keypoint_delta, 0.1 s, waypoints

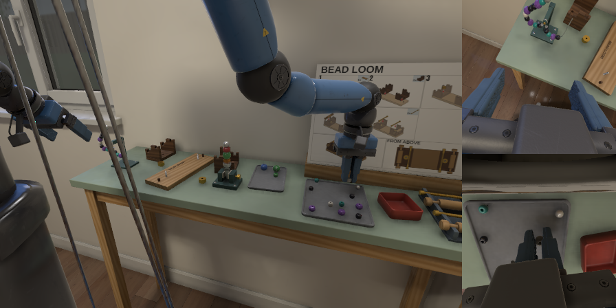R 327 326 620, 0 100 1, 99 0 -16, 13. L -446 189 638, 7 73 68, 99 0 -11, 94. Base. Camera 1197, -1 37 93, 100 2 0

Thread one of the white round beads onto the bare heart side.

R484429504511499499487499503 L500499501499502498499502497 B500500500
